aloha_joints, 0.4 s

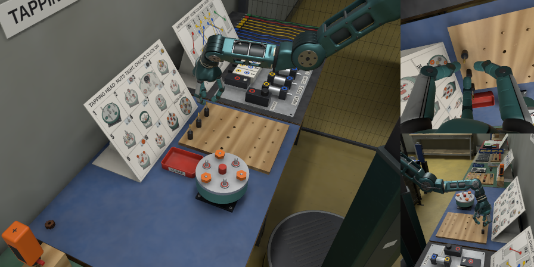R joints -58 37 55 -33 -69 -122, 413 427 91, -1 0 -100, -100 -9 1, 31, tips 0 -24 152, 21 12 153, -20 12 152. Torso joints 828. Base. Camera -535 771 846, 70 -23 -68, -32 -95 -1
[-1.010, 0.648, 0.965, -0.571, -1.213, -2.123, 0.21, 0.000, -0.024, 0.152, 0.021, 0.012, 0.153, -0.020, 0.012, 0.152, 0.828, 0.000, 0.000, 0.000]

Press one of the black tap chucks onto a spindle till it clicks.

[-0.992, 0.692, 0.742, -0.624, -1.056, -2.016, 0.21, 0.000, -0.024, 0.152, 0.021, 0.012, 0.152, -0.020, 0.012, 0.152, 0.828, 0.000, 0.000, 0.000]
